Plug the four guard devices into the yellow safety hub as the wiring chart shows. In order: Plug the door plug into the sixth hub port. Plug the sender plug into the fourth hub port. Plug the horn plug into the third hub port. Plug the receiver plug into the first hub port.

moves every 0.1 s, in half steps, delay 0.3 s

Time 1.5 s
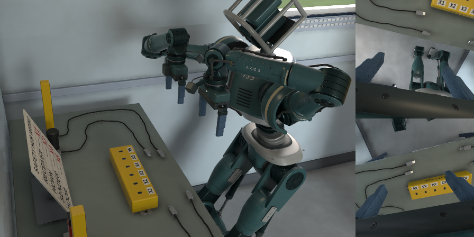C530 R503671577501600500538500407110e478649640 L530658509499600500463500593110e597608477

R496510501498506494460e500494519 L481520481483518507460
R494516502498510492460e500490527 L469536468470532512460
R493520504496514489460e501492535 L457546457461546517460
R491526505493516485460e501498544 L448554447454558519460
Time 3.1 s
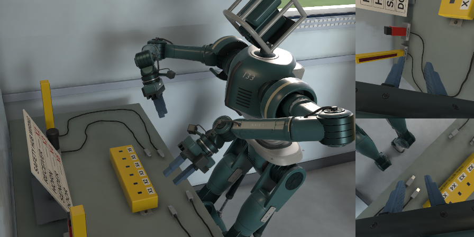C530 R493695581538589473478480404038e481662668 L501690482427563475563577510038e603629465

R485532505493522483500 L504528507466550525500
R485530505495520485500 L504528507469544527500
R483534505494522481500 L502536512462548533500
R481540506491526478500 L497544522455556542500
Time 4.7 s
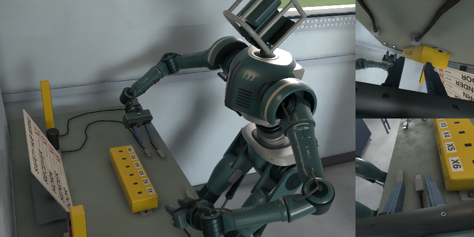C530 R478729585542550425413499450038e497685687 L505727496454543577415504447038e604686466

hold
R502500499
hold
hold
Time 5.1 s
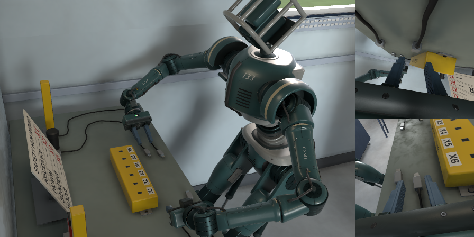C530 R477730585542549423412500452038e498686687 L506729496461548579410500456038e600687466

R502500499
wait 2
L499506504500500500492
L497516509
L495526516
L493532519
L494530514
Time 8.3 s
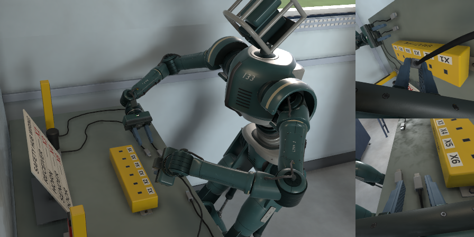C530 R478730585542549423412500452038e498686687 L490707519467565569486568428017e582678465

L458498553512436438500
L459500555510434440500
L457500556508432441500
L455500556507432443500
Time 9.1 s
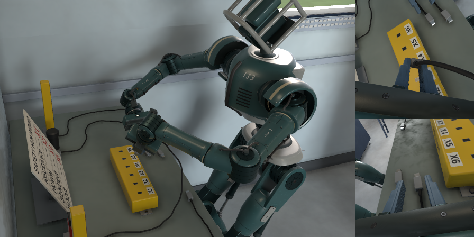C530 R478730585542549423412500452038e498686687 L471706543476581554591538483017e552669477

L443520573501452470500
L452532561500478487500
L470538539
L488536514500498500500
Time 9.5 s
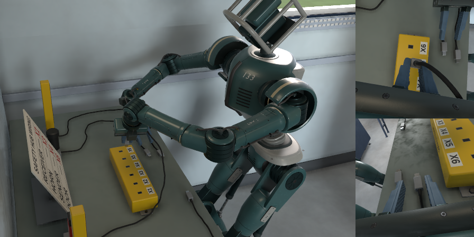C530 R478730585542549423412500452038e498686687 L459707559481587546595503532017e535664492

L499522503
hold
hold
hold
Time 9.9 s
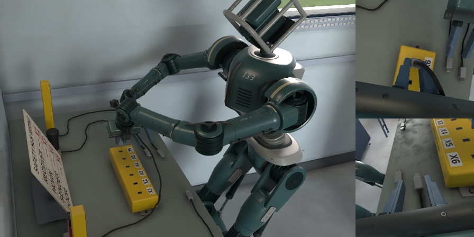C530 R478730585542549423412500452038e498686687 L454715566481587545593501537017e529666503

L498504501
L499508503
L499512504499500498500
L497516505
L497516505499500498500
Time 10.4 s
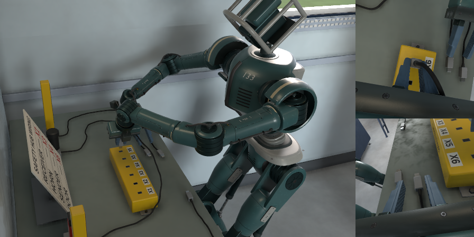C530 R478730585542549423412500452038e498686687 L454716566481587545593501537017e529667503

L499514503
L500512500
L500512500
L500510500
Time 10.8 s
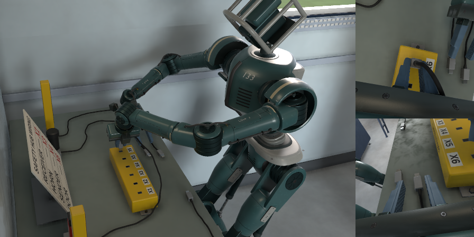C530 R478730585542549423412500452038e498686687 L453719567483588545593500537017e528668505

L500508500
hold
hold
hold
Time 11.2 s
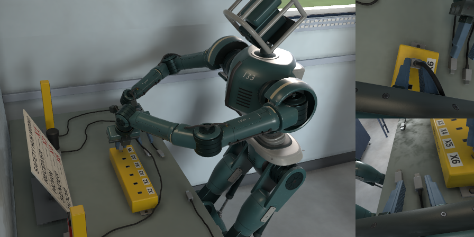C530 R478730585542549423412500452038e498686687 L453721567483588545593500537017e528669505

L500516500
L500526500
L498528501
L498528501
L498522501
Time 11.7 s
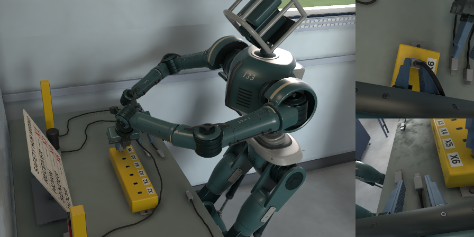C530 R478730585542549423412500452038e498686687 L453722567482588545593500537017e528670505

hold
L500514500
L500506500
hold
hold
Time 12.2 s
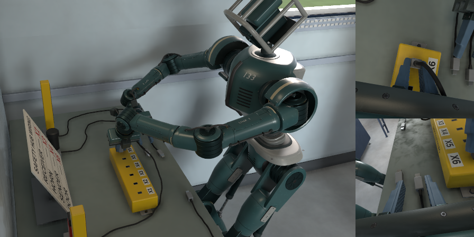C530 R478730585542549423412500452038e498686687 L453723567482587545593500537017e529671506

L498502501
L498498501
hold
hold
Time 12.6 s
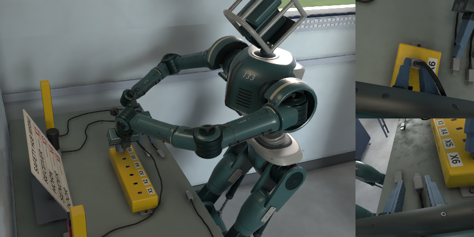C530 R478730585542549423412500452038e498686687 L453723567482587545593500537017e529671505

L500502500
L500504500500500500521
L500502500
L500498500
L503484495
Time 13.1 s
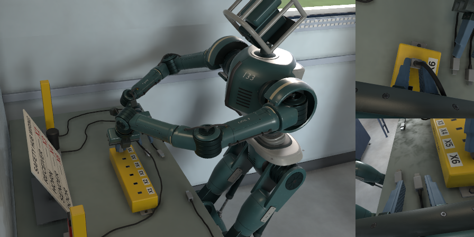C530 R478730585542549423412500452038e498686687 L453723567482588545593500537017e528671506

L507468487
L516446476
L527430466499502503500
L543422451499516509500
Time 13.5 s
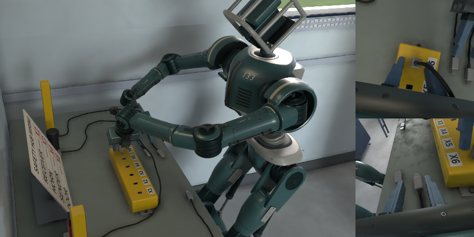C530 R478730585542549423412500452038e498686687 L454721566483588545593500537038e529670505

L559424441500534519500
L567436439501554531500
L566450443501568542500
L565466448498574547500
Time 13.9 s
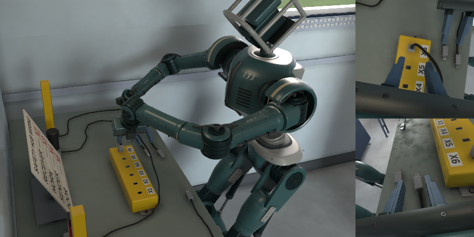C530 R478730585542549423412500452038e498686687 L461707558482587545595505530038e533664495

L564474450497574551500
L563482453497572551500
L561488453496572554500
L559496456495570556500
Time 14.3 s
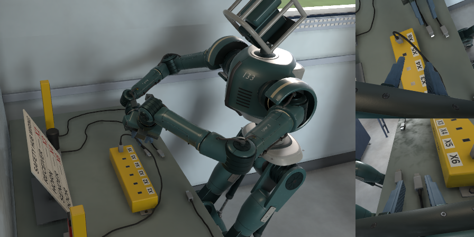C530 R478730585542549423412500452038e498686687 L475696546479582554592536482038e548663479

L558500458495568558500
L557504461496566560500
L557508461497564562500
L555514462495562564500
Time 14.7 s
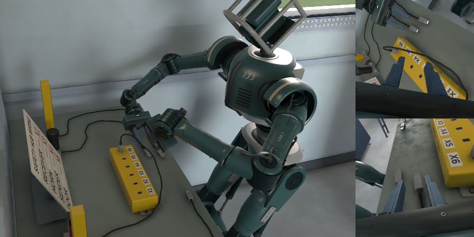C530 R478730585542549423412500452038e498686687 L488694536477575562550564442038e565668469

L553518462494560567500
L552526465492558568500
L552532467493556569500
L550540467493554569500
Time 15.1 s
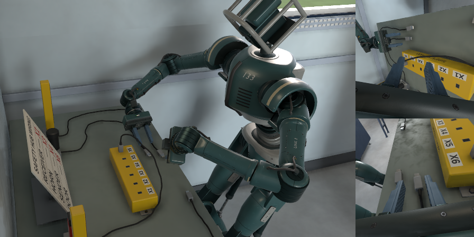C530 R478730585542549423412500452038e498686687 L500696527475566571486570430038e582673464

L549548470491554572500
L544562473492552574500e553500502
L541576478493546571500e542508506
L531586486494532552500
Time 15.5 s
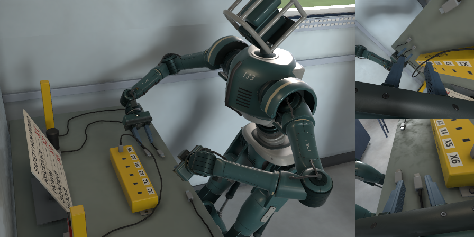C530 R478730585542549423412500452038e498686687 L511704520473557578429543444038e598676463

L521584493495518531500
L510566499498508513500
L503548501
L500524500
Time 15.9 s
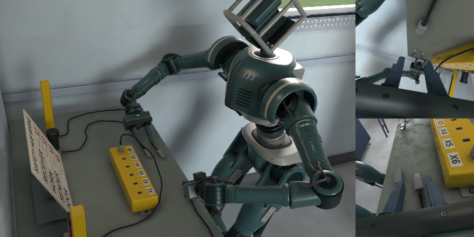C530 R478730585542549423412500452038e498686687 L519720516473549583406503467038e607678464

L500508500
hold
hold
L497506505500500500492
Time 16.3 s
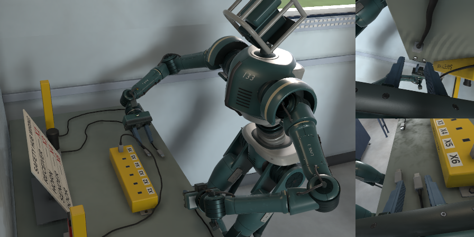C530 R478730585542549423412500452038e498686687 L520729516473548583405500469038e607682465

L495514510
L495526516
L493532519
L496530514
L499522509
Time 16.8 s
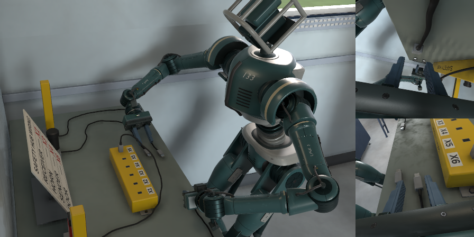C530 R478730585542549423412500452038e498686687 L519730517473549583405500469038e607683466

L499512503
hold
L500500500
L500500500500500500470
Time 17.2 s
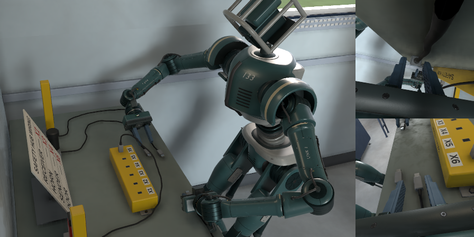C530 R478730585542549423412500452038e498686687 L518736520473548583405500469030e605687467

L500500500
hold
hold
hold
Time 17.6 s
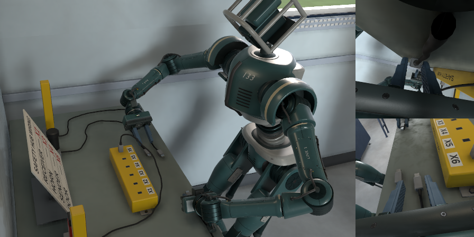C530 R478730585542549423412500452038e498686687 L518737520473549583405500469022e605687467

hold
L498484501
L494464502499498498500
L489440504502492487500
L485422505504484472500
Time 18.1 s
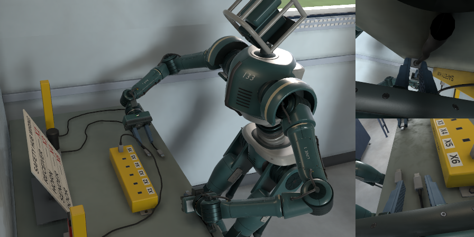C530 R478730585542549423412500452038e498686687 L518737520473549583405500469017e605687467

L482412508505470450500
L480412510508458432500
L474420510511450427500
L468430512511446427500
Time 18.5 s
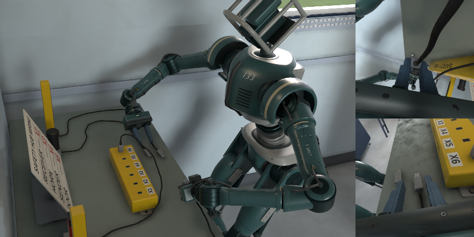C530 R478730585542549423412500452038e498686687 L516723521473551581409515461017e604682465

L461438517511444427500
L457446518509444428500
L452456520507442431500e431478501
L448464521508438432500
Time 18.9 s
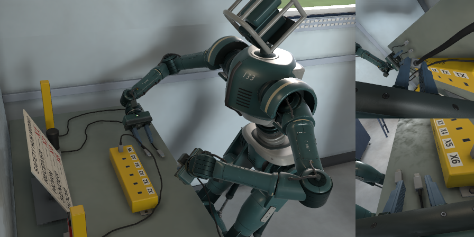C530 R478730585542549423412500452038e498686687 L510706523473560576449558436017e598676463

L445474524507436435500
L443482524507436437500
L437488526507432437500
L437494526506432439500
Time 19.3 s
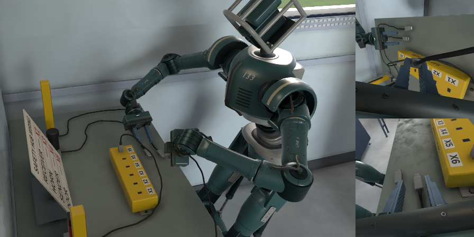C530 R478730585542549423412500452038e498686687 L499697528475569568513572432017e584672463

L437498526505430442500
L435500527505428444500
L431502528506426446500
L426506530505424448500
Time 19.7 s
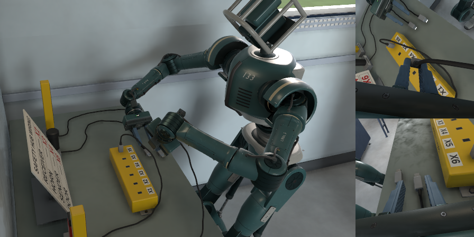C530 R478730585542549423412500452038e498686687 L486695534477576560572555457017e567668467

L428526531503424451500
L435548527503428457500
L457570518504450472500
L482582508502476487500
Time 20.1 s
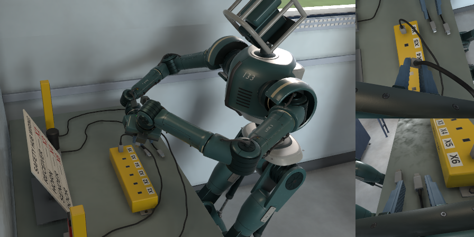C530 R478730585542549423412500452038e498686687 L471696540479583551598521507017e551662476

L496572501501492496500
L500550500
L500524500
hold
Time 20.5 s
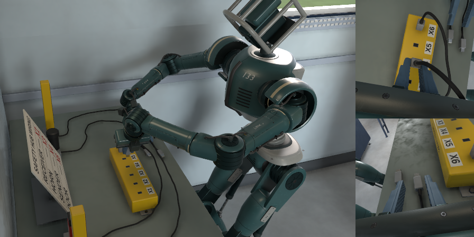C530 R478730585542549423412500452038e498686687 L463711543480586546593502537017e542665485

hold
L502500499
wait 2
L500504500499498498500
L498508501
L498514501499500496500
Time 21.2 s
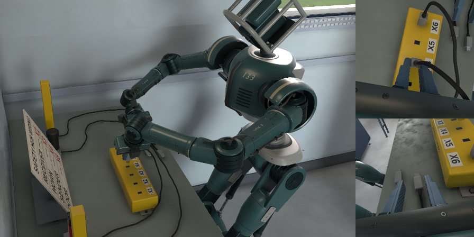C530 R478730585542549423412500452038e498686687 L463715543480586546593502537017e542668485

L500518500
L501518502
L500514500500498500500
L500512500
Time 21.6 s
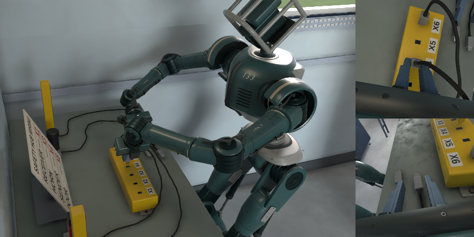C530 R478730585542549423412500452038e498686687 L463717543481587545593501538017e541669486

L500512500
hold
hold
L500514500
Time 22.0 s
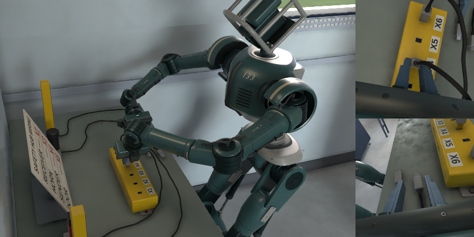C530 R478730585542549423412500452038e498686687 L463720543481587545592500539017e541670486

L500524500
L500528500
L500528500
L500524500
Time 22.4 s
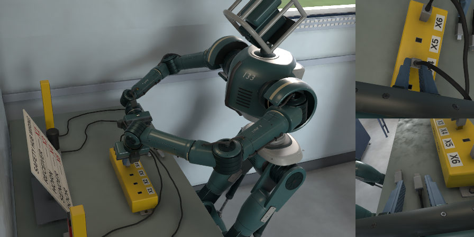C530 R478730585542549423412500452038e498686687 L463722544481587545592500538017e541671486

hold
L500512500
L500506500
L500502500
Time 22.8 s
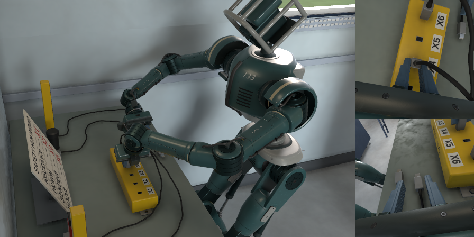C530 R478730585542549423412500452038e498686687 L463723544480587546592501538017e542672487

L500498500
R500500500
L500496500
hold
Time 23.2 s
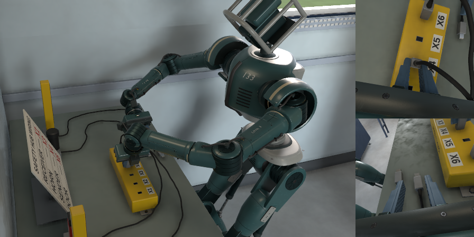C530 R478730585542549423412500452038e498686687 L463723544481587545592500538017e541672487

hold
R503506495500500500492 L500500500
R505514488 L500502500500500500521
R507526481
R505532477 L501498497
R505528484 L503486495
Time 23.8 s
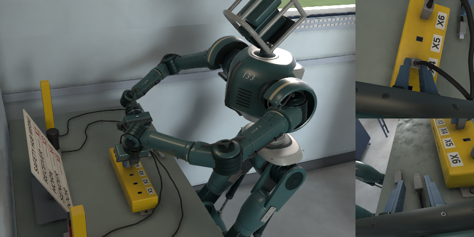C530 R478731584542549423412500452032e498686687 L463723544481587545592500539018e541671487

R506522492 L503470491
R503514497 L507452483
R499504498500500500470 L510434474
L519424460
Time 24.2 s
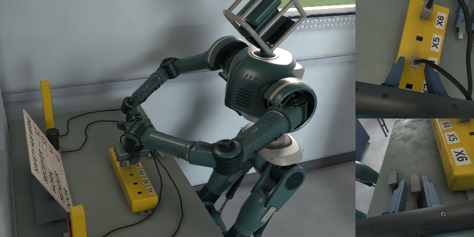C530 R479736581542549423412500452030e497690684 L463721543481587545592500539038e541671486

L528422449
L540434435
L549448424e558470452
Re499494503 L555464415
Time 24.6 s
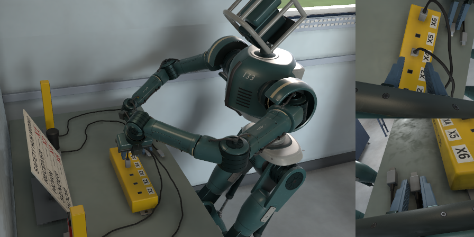C530 R479738580542549423412500452018e497690683 L466707536481587545592501539038e545665482

L557474415
L559480414
L559486414
L559488414
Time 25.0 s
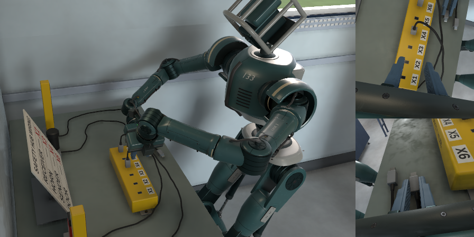C530 R479737580542549423412500452017e497690683 L477697519480587545592501539038e557659472

L557488417
L554490424
L546490433
L532494450
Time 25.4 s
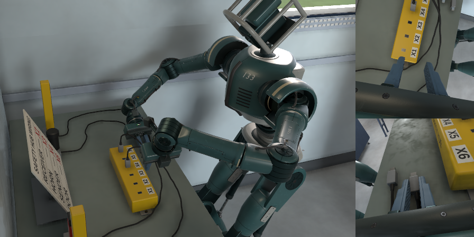C530 R479737580542549423412500452017e497690683 L490693501480587545592501539038e572658465

L523496467
L512498486
hold
hold
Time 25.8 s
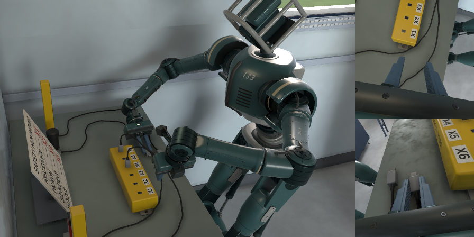C530 R479737580542549423412500452017e497690683 L498692488481587545592501539038e583657462

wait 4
R498500501
hold
R500500500
hold
R500498500
R499484498
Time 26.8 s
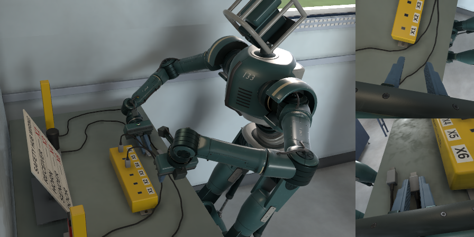C530 R479737580542549423412500452017e497690683 L499691487481587545592501539038e584657461

R499466496501502497500
R498442492509510489500
R496424489519520475500
R498416486533532460500
R499420484542544447500
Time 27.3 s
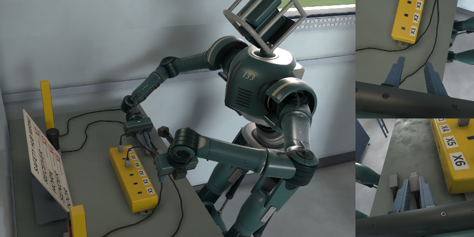C530 R479733580542549423411502454017e496688684 L499691487481587545592501538038e584657461

R496424480545550444500
R493432477545552444500
R493438471544556442500e471444476
R494444466543558444500
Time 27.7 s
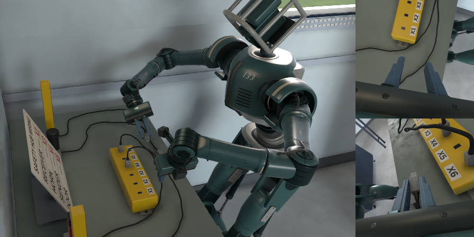C530 R478715577538556426410540483017e492678684 L499691487481587545592501538038e584657461

R492448461544560446500
R490456457542562447500
R489466451541564449500
R487474447539566450500
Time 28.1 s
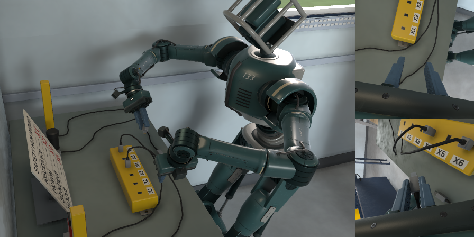C530 R477702570534565432437569534017e486667679 L500691487481587545592500538038e584657461

R486482444539568452500
R487490439537568452500
R486496437536570455500
R486500435535572457500e492452416
